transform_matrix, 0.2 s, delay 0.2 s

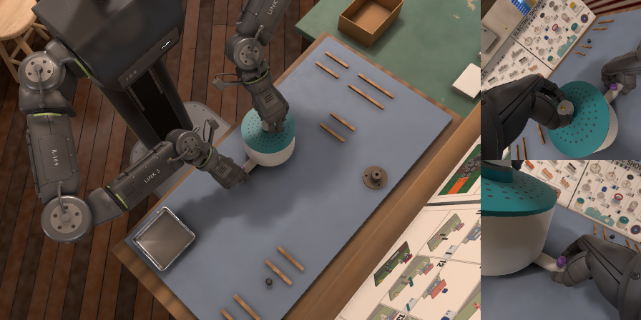R 441 -29 878, 0 34 -94, 100 -1 0, 9, tips 13 24 104, 14 54 105, 6 37 53, -9 36 47, -18 35 42. L 445 78 1000, -2 0 -100, -98 22 2, 23, tips 13 -18 104, 20 -54 105, 5 -53 105, -8 -34 55, -18 -33 49. Base. Camera 775 -229 1904, -33 20 -92, 72 69 -11
right matrix: 0.007 1.000 -0.001 0.441 0.939 -0.006 0.344 -0.029 0.344 -0.003 -0.939 0.878; gripper: 0.009; thumb: 0.013 0.024 0.104; index: 0.014 0.054 0.105; middle: 0.006 0.037 0.053; ring: -0.009 0.036 0.047; little: -0.018 0.035 0.042
left matrix: -0.215 -0.976 -0.016 0.445 -0.977 0.215 0.001 0.078 0.002 0.016 -1.000 1.000; gripper: 0.023; thumb: 0.013 -0.018 0.104; index: 0.020 -0.054 0.105; middle: 0.005 -0.053 0.105; ring: -0.008 -0.034 0.055; little: -0.018 -0.033 0.049
base: 0.000 0.000 0.000

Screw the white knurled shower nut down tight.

right matrix: 0.006 1.000 -0.001 0.440 0.939 -0.006 0.344 -0.028 0.344 -0.003 -0.939 0.879; gripper: 0.000; thumb: 0.014 0.039 0.100; index: 0.016 0.040 0.100; ring: -0.009 0.036 0.046; little: -0.018 0.035 0.043
left matrix: -0.897 -0.443 -0.006 0.444 -0.443 0.897 0.004 0.077 0.004 0.007 -1.000 1.000; gripper: 0.007; thumb: 0.014 -0.033 0.101; index: 0.019 -0.044 0.102; middle: 0.005 -0.047 0.103; ring: -0.008 -0.034 0.051; little: -0.017 -0.034 0.046
